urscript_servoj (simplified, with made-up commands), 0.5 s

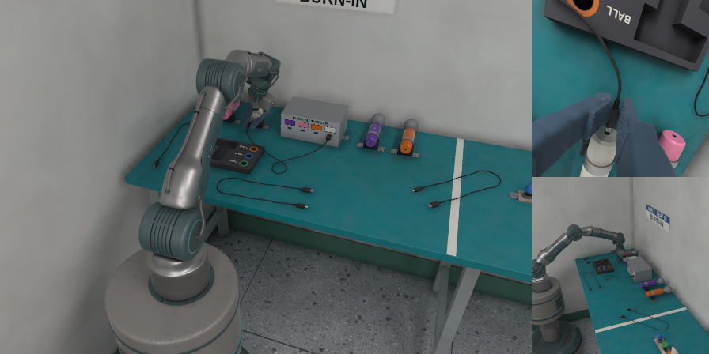R joints -26 48 65 19 68 -6, 616 370 832, -14 26 -96, -40 87 30, 10. Torso joints 16. Base. Camera -373 -735 1724, 55 57 -61, 71 -70 -1
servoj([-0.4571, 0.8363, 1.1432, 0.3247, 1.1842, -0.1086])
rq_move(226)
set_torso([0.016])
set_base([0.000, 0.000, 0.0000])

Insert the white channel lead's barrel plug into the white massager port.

servoj([-0.4578, 0.8565, 1.1047, 0.3223, 1.2017, -0.1015])
rq_move(254)
set_base([0.000, 0.000, 0.0001])
